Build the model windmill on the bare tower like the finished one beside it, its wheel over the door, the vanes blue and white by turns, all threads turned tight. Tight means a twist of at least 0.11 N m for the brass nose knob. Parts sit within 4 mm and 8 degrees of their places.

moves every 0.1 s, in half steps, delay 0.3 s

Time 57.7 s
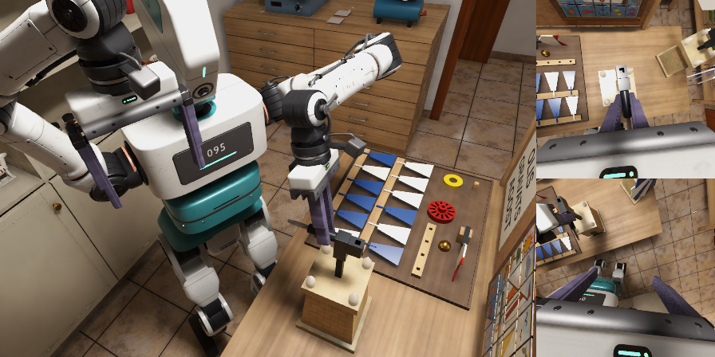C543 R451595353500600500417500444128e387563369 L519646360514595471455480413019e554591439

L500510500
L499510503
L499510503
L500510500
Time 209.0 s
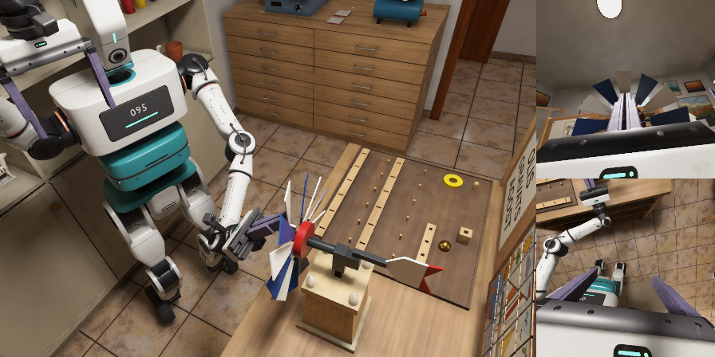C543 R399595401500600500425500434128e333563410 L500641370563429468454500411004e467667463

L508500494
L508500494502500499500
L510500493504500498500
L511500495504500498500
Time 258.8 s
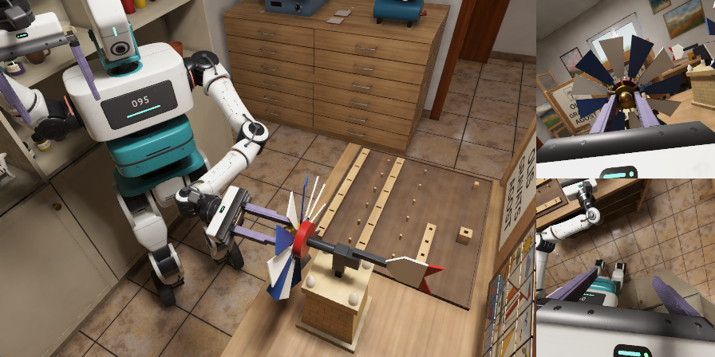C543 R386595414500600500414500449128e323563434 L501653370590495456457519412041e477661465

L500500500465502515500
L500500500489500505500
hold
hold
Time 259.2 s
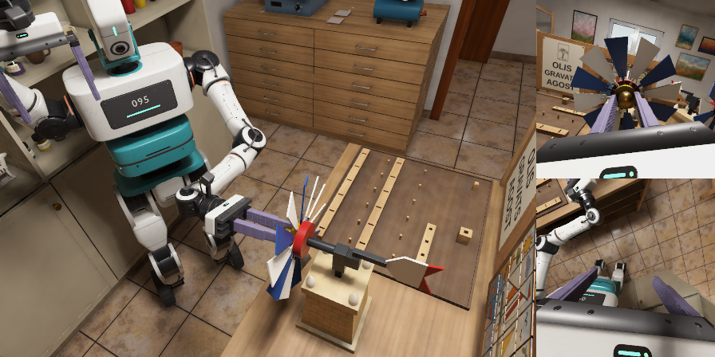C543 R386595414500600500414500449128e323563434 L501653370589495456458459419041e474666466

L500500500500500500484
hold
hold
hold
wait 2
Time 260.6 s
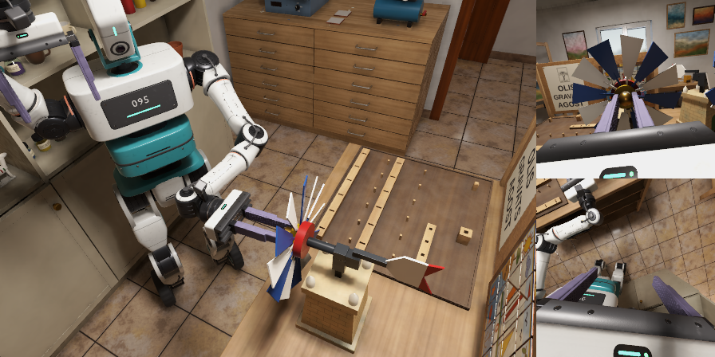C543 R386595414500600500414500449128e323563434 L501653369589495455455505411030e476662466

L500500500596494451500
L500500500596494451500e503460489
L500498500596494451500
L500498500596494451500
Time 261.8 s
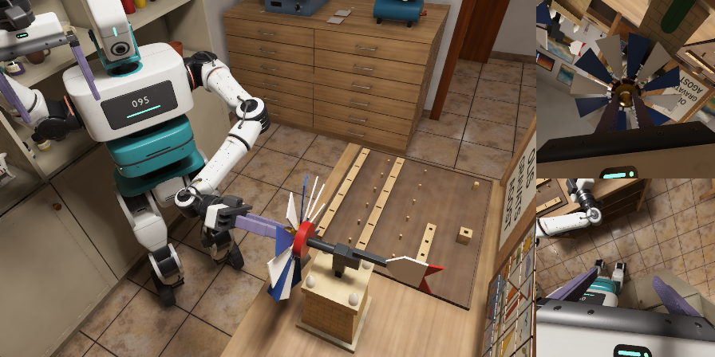C543 R386595414500600500414500449128e323563434 L501653369589495455540555573030e480638461

L501500502597494453500
L501500502596492451500
L501498502596492451500
L500498500596494451500
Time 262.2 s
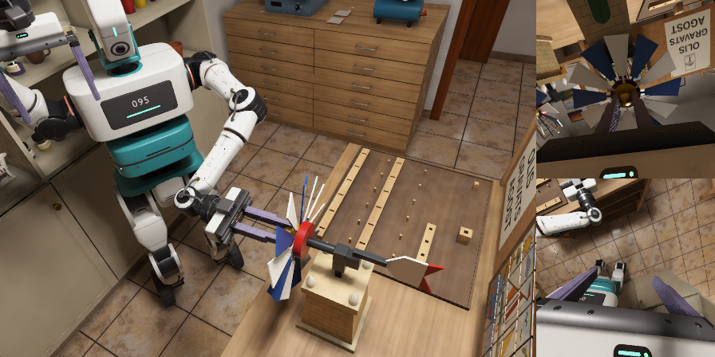C543 R386595414500600500414500449128e323563434 L501653369589496455543476587030e477629460

L500498500596494451500
L500500500596494451500
L500500500587496456500
L500500500571496464500e475476495
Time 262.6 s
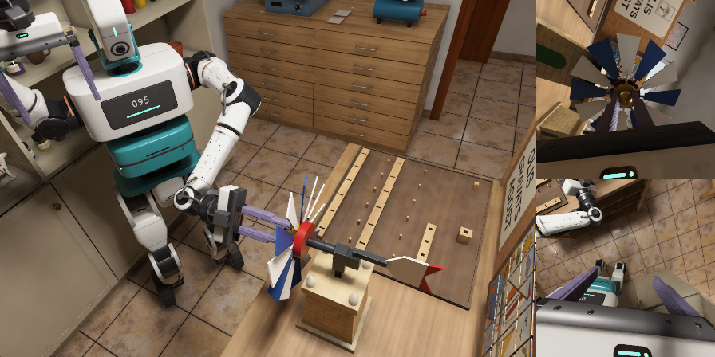C543 R386595414500600500414500449128e323563434 L501653369589496455518412544030e473622458

L500500500548498476500
L500500500521498489500
hold
hold
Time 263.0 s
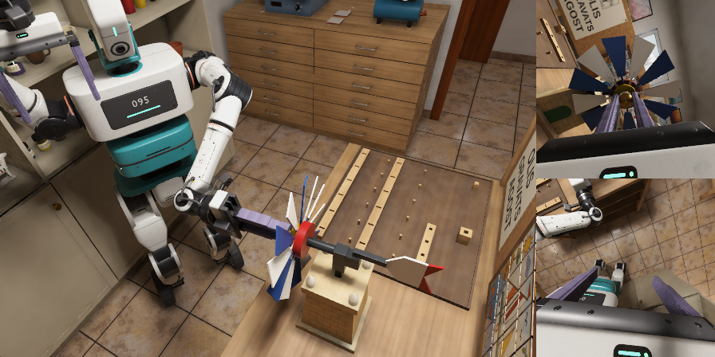C543 R386595414500600500414500449128e323563434 L501653370589496455486403480030e468616457

L500500500498500501511
hold
hold
hold
L500500500496500502500
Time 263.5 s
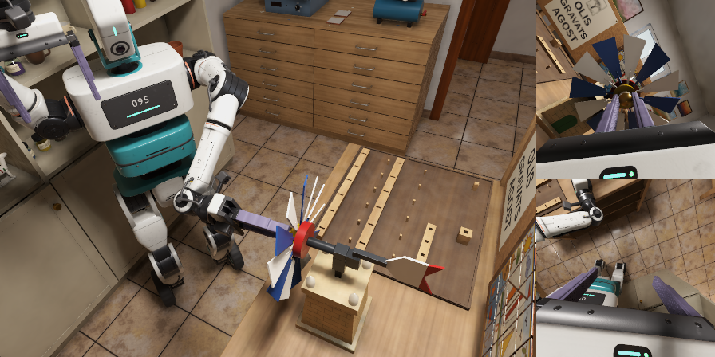C543 R386595414500600500414500449128e323563434 L501653369589496456481406471030e467615457

L500500500475502513500
L500500500450502525500
L500500500428504535500
L500500500412504543500
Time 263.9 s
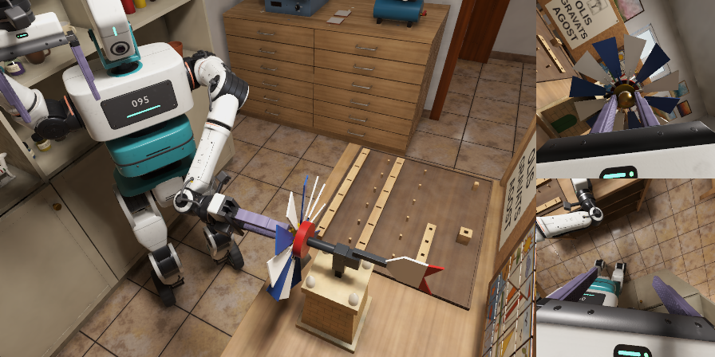C543 R386595414500600500414500449128e323563434 L501653369589496456482406473041e467615457

L500500500405504546500
L500500500403504547500
L500500500403506547500
L500500500403506547500
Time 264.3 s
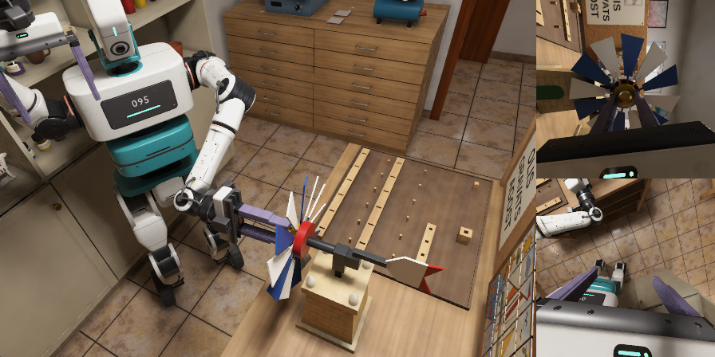C543 R386595414500600500414500449128e323563434 L501653370590496456507403524041e471620458

L500500500403504547500e513532504
L502500499403504547500
L500500500402504545500
L500502500403504547500
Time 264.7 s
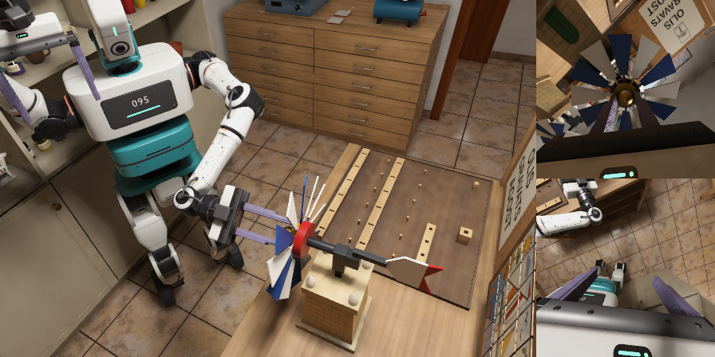C543 R386595414500600500414500449128e323563434 L501653369589496455538453580041e476627459

L500500500403506547500
L500500500402506545500e509534509
L500500500403504547500
L500500500403504547500
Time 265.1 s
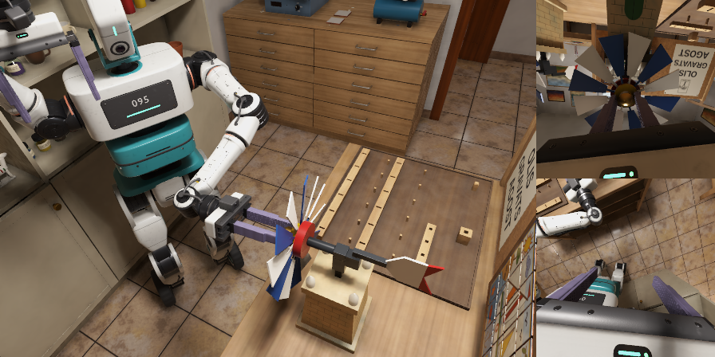C543 R386595414500600500414500449128e323563434 L501653369590496456543534584041e479636461

L500500500403504547500
L500500500403504547500e499532507
L500500500403504547500
L499500498403506547500
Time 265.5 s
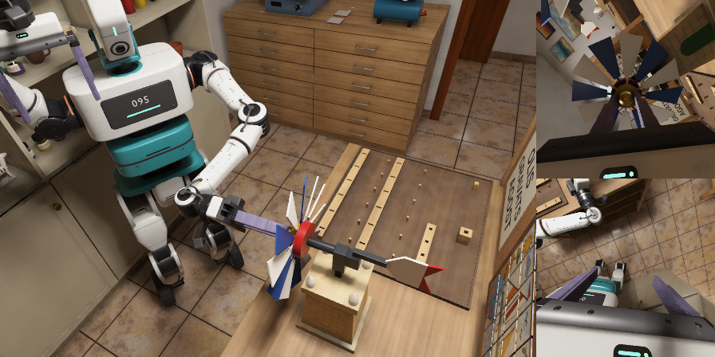C543 R386595414500600500414500449128e323563434 L501653369590496456520592532041e480644462

L499500498403506547500
L500500500405504546500
L498500501405504546500e489532505
L498500501403504547500
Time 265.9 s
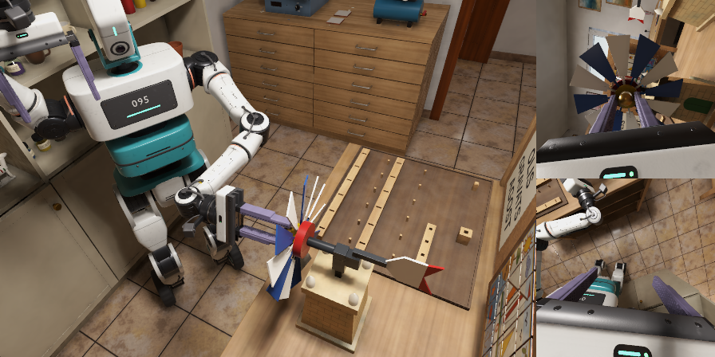C543 R386595414500600500414500449128e323563434 L501653369589496456484590460041e479652464

L500500500403504547500
L500500500406504545500e488528506
L500500500418504537500
L500500500437504530500
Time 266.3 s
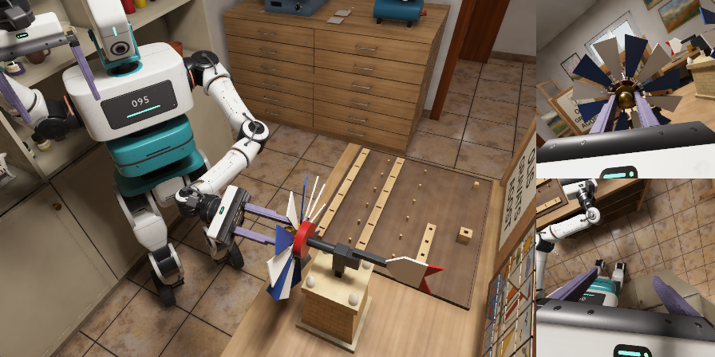C543 R386595414500600500414500449128e323563434 L501653369590496456459529414041e477660465

L500500500466502517500
hold
hold
L500502500499500498484
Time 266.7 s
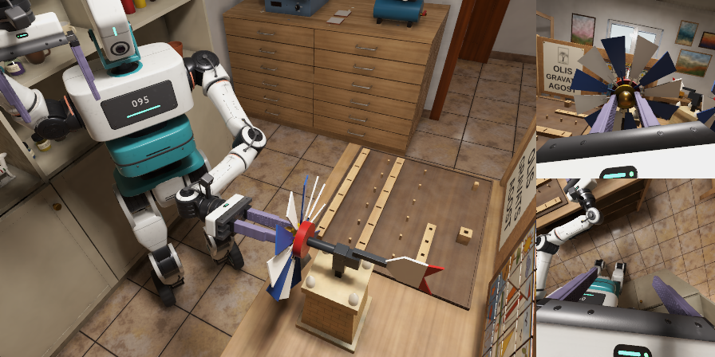C543 R386595414500600500414500449128e323563434 L501653369590496456458462418041e474666466

hold
hold
hold
L500498500505500497500
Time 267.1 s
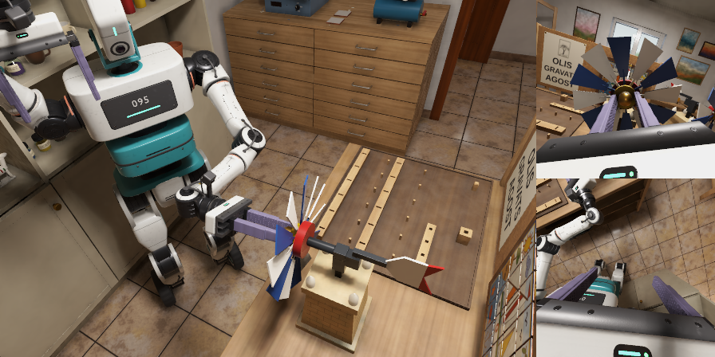C543 R386595414500600500414500449128e323563434 L501653370590495456458457420041e473667466

L500498500526500489493
L500498500551498476504
L500500500573496463500e515472495
L500500500587496456500
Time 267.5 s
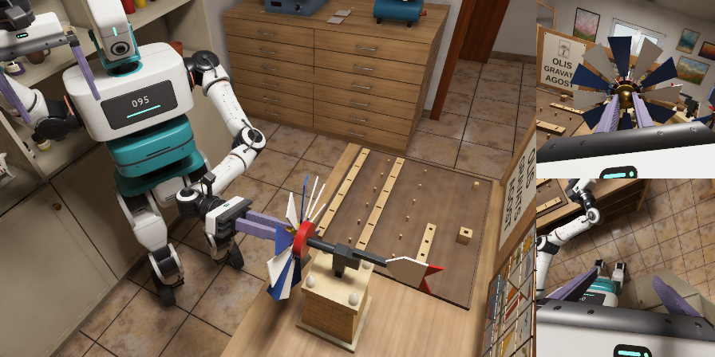C543 R386595414500600500414500449128e323563434 L501654370590495456458459419030e474667466

L500498500595494454500
L500500500597494453500
L501500502596494451500e511460490
L501500502596492451500
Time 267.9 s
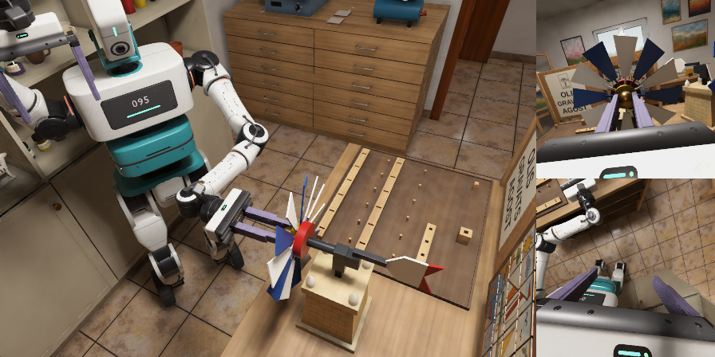C543 R386595414500600500414500449128e323563434 L501653369589495455456515412030e477662466

L501498502596492451500
L501498502596494451500
L501498502596494451500
L500498500596494451500e500456491
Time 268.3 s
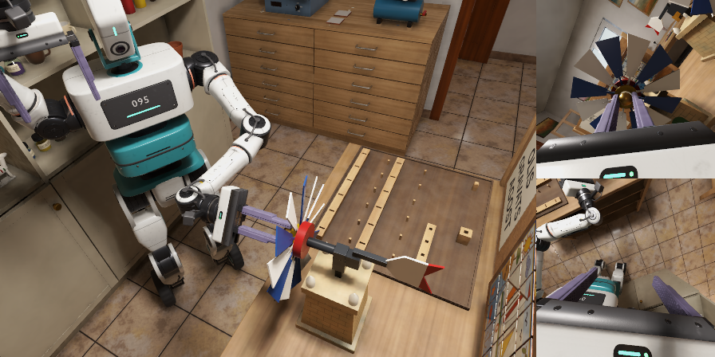C543 R386595414500600500414500449128e323563434 L501654369589496455478583449030e480653464

L499500498596494451500
L500500500596496451500
L500500500596496451500
L500500500597494453500
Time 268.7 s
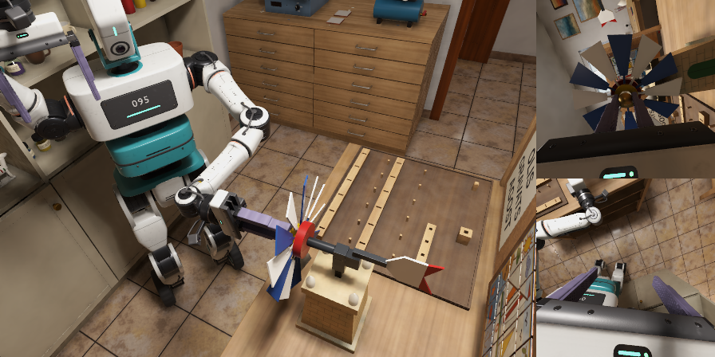C543 R386595414500600500414500449128e323563434 L501653369589496455514597521030e480645463

Re498500501 L500500500597494453500e488458490
L501500502597494453500
L501500502597494453500
L501500502597494453500
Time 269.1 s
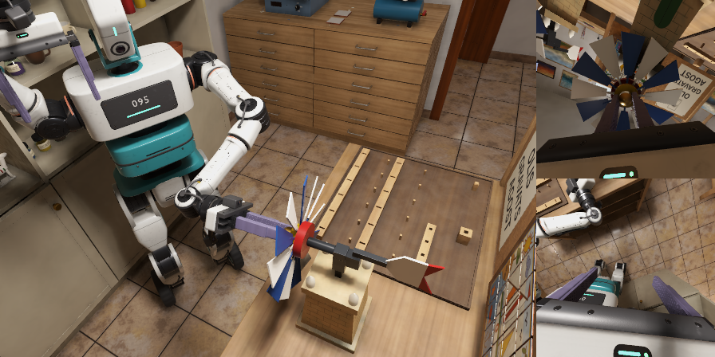C543 R386595414500600500414500449128e323563434 L501653369589495455542547578030e479637461

L501500502597492453500
L501500502596492451500
L500500500596494451500e472464489
L500500500596494451500
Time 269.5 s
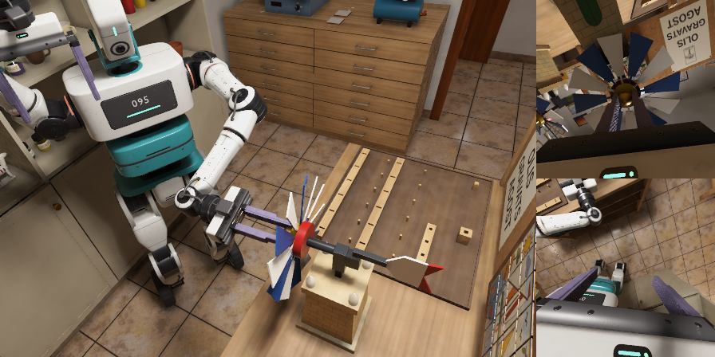C543 R386595414500600500414500449128e323563434 L501653369589496454542466584030e477628460

L501500502596494451500
L501500502593494453500
L500500500580494459500
L500498500561496469500
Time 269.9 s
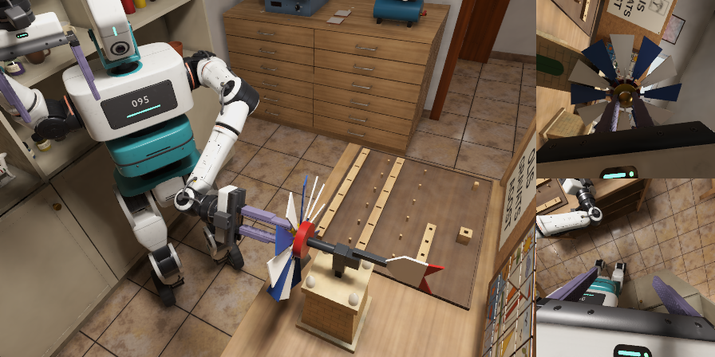C543 R386595414500600500414500449128e323563434 L501653369589496455514408536030e472621458

L500500500534498483500
L500500500
hold
hold
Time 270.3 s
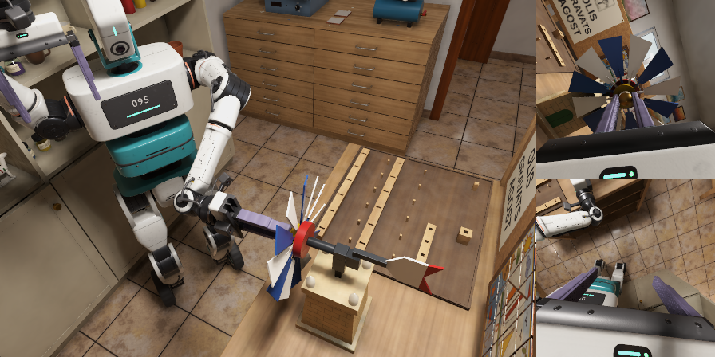C543 R386595414500600500414500449128e323563434 L502653369589495456483404476030e468616457

L500500500500500500511
hold
hold
hold
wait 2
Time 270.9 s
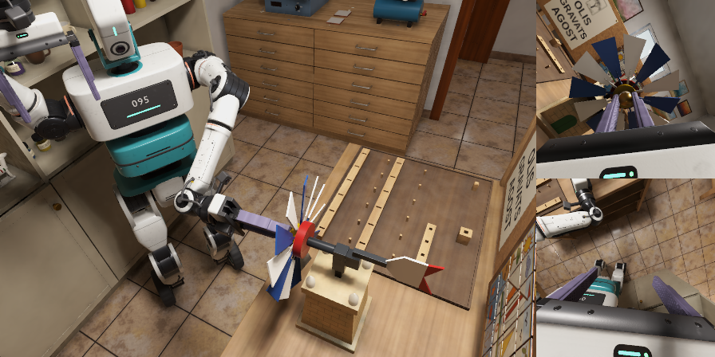C543 R386595414500600500414500449128e323563434 L502653369589495455481406472030e467616457

L500500500486500507500
L500500500463502519500
L500500500439504531500
L500500500419504539500
L500500500406504545500
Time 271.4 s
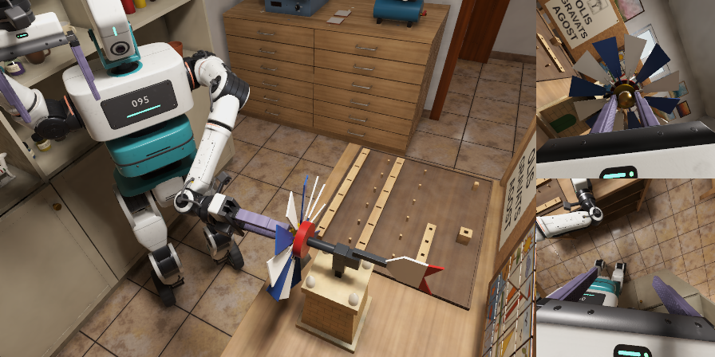C543 R386595414500600500414500449128e323563434 L501653369590495456483404476041e467616457

L500502500403506547500e521526505
L500500500403506547500
L500498500403504547500
L500500500403504547500
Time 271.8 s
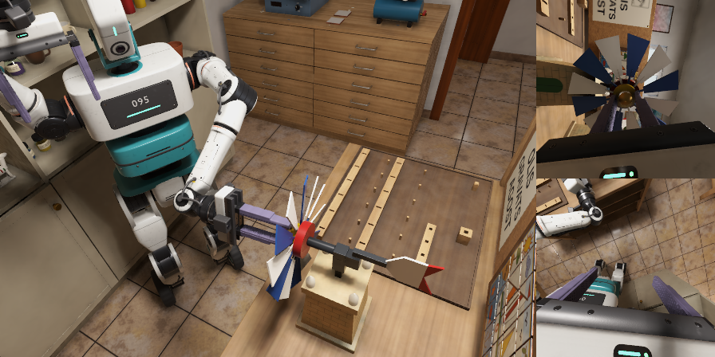C543 R386595414500600500414500449128e323563434 L501653369590496456512406533041e472621458

L500500500403504547500
L500500500403506547500
L500500500403506547500
L502500499403504547500e507532505
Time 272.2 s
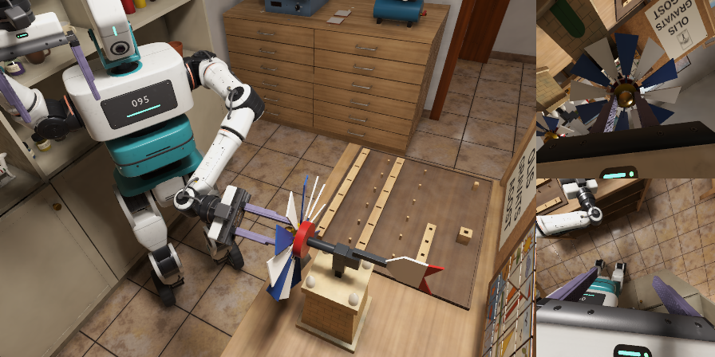C543 R386595414500600500414500449128e323563434 L501653369590496456540463584041e476628459

L500500500403504547500
L500500500403504547500
L500500500403504547500
L500500500402504545500
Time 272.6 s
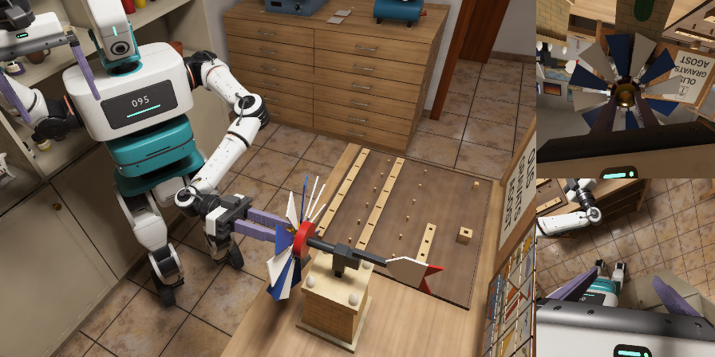C543 R386595414500600500414500449128e323563434 L502653369589496456541544580041e479636461

L500500500402504545500e499536507
L500500500405506546500
L499500498405506546500
L500500500403504547500
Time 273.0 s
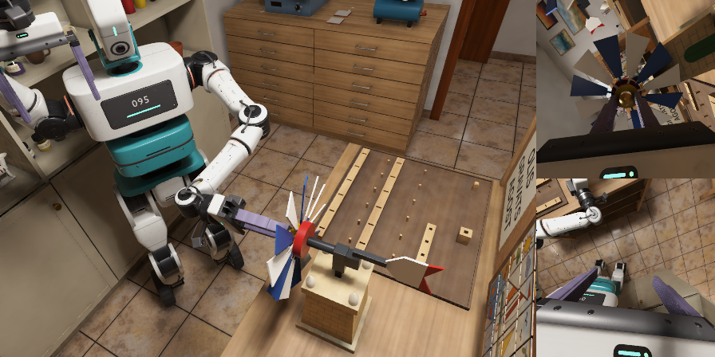C543 R386595414500600500414500449128e323563434 L502653369590496456516596523041e480646463

L500500500403504547500e491532505
L497500499403506547500
L497500499403506547500
L500500500403504547500
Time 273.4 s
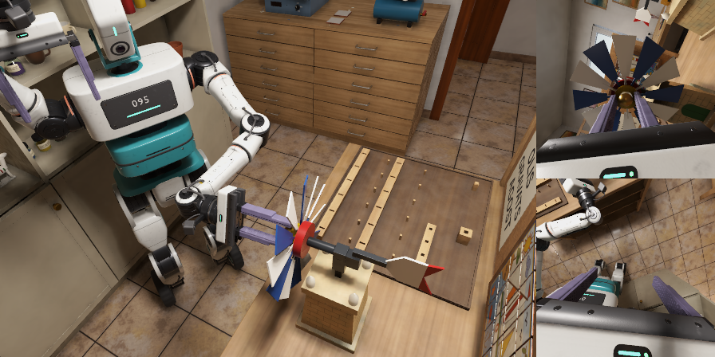C543 R386595414500600500414500449128e323563434 L502653369590496456480585452041e479654464

L500500500403504547500e487528505
L500500500412504543500
L500500500428504535500
L500500500451504523500
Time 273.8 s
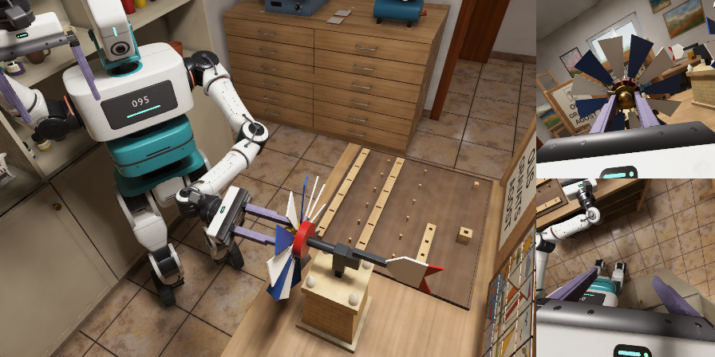C543 R386595414500600500414500449128e323563434 L502653369590496456457519412041e476662465

L500500500478502509500
L500500500496500502500
L500500500
hold
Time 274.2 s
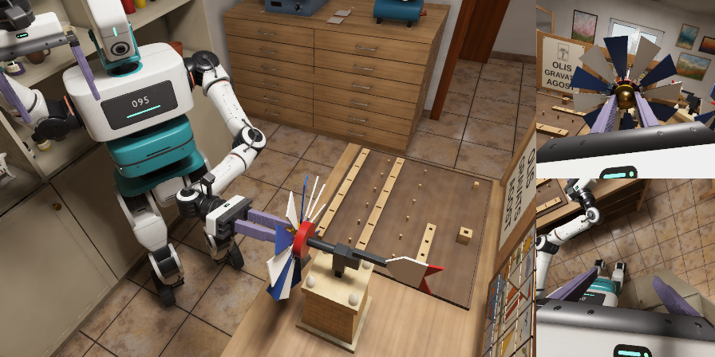C543 R386595414500600500414500449128e323563434 L502653369590495456458459419041e474666466

L500500500500500500484
hold
hold
hold
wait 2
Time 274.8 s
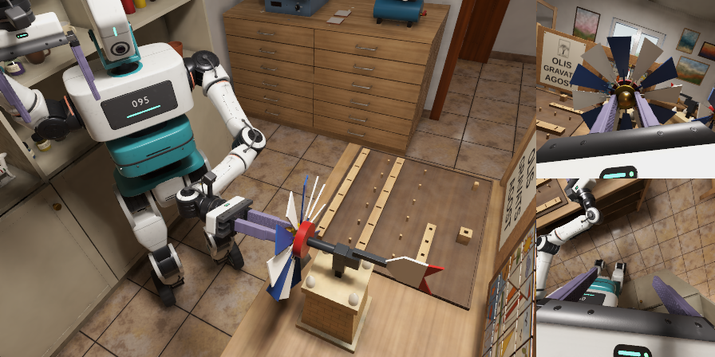C543 R386595414500600500414500449128e323563434 L502653369590496456458457420041e474667466

L500500500512500494500
L500500500536498482493
L500500500562496471504e511476495
L500500500581496461500
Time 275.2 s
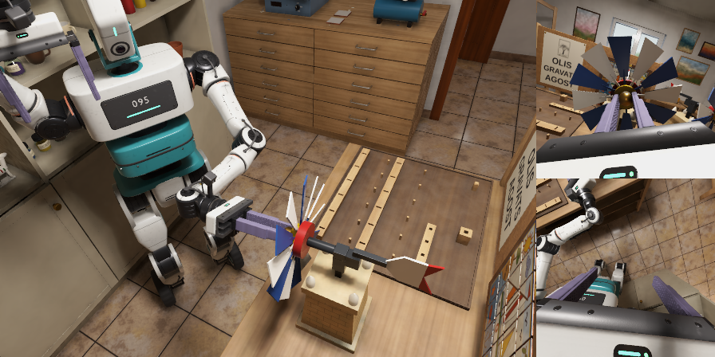C543 R386595414500600500414500449128e323563434 L502653369590495456458457420030e474667466

L501500502590496456500
L501500502594494455500e512466492
L501500502593492453500
L501500502593492453500
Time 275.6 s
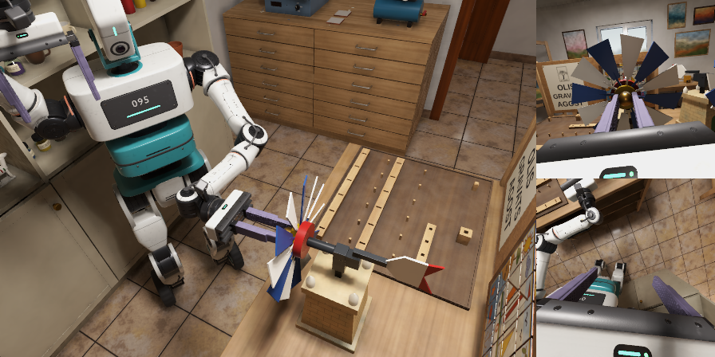C543 R386595414500600500414500449128e323563434 L501653369589495455455504411030e476663466

L501500502594494452500e505464488
L501498502594494452500
L500498500593494453500
L500498500593494453500e500462491
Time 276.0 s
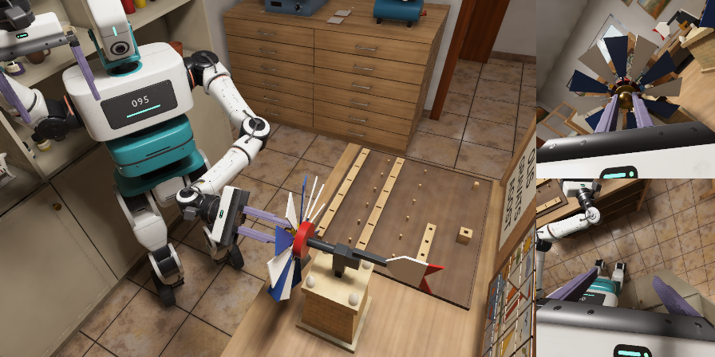C543 R386595414500600500414500449128e323563434 L501653369589496455473574439030e479656465

L500498500593494453500
L500500500593496453500
L500500500593496453500
L500500500593496453500e496458493
